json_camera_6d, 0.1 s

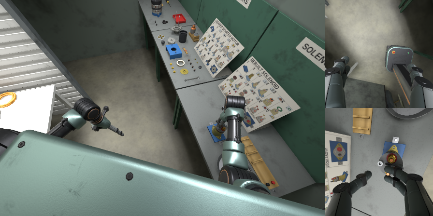R 372 78 795, 23 42 88, -85 52 -2, 27, tips 0 -25 146, 12 20 145, -12 19 145. L -288 122 717, 0 50 86, 97 21 -12, 126, tips 0 75 145, 12 -74 147, -12 -74 147. Base. Camera 1661, 0 -50 -86
{"right": {"position": [0.372, 0.078, 0.795], "rotation": [0.469, 0.743, -0.478, -0.852, 0.524, -0.021], "gripper": 0.027, "thumb": [0.000, -0.025, 0.146], "index": [0.012, 0.020, 0.145], "middle": [-0.012, 0.019, 0.145]}, "left": {"position": [-0.288, 0.122, 0.717], "rotation": [0.245, -0.838, 0.487, 0.970, 0.212, -0.122], "gripper": 0.126, "thumb": [0.000, 0.075, 0.145], "index": [0.012, -0.074, 0.147], "middle": [-0.012, -0.074, 0.147]}, "base": [0.000, 0.000, 0.000]}

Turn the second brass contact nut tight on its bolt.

{"right": {"position": [0.372, 0.082, 0.801], "rotation": [0.468, 0.741, -0.482, -0.852, 0.523, -0.023], "gripper": 0.033, "thumb": [0.000, -0.025, 0.146], "index": [0.012, 0.024, 0.147], "middle": [-0.012, 0.025, 0.147]}, "left": {"position": [-0.287, 0.121, 0.718], "rotation": [0.245, -0.838, 0.488, 0.969, 0.214, -0.121], "gripper": 0.126, "thumb": [0.000, 0.075, 0.145], "index": [0.012, -0.074, 0.147], "middle": [-0.012, -0.074, 0.147]}, "base": [0.000, 0.000, 0.000]}
